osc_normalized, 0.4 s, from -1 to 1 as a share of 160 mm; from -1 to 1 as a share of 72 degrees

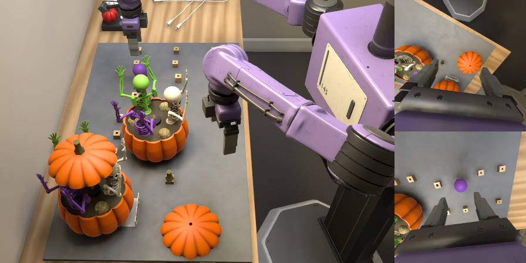R 560 -510 171, 0 0 -100, -26 -96 0, 60. L 424 16 292, 0 0 -100, 0 100 0, 94. Base. Camera 638 666 1100, -15 -63 -76, -97 25 -2

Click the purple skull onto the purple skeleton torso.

[0.000, -0.003, -0.250, 0.000, 0.000, 0.000, -0.28, 0.000, 0.000, 0.000, 0.000, 0.000, 0.000, -1.00, 0.000, 0.000, 0.000]
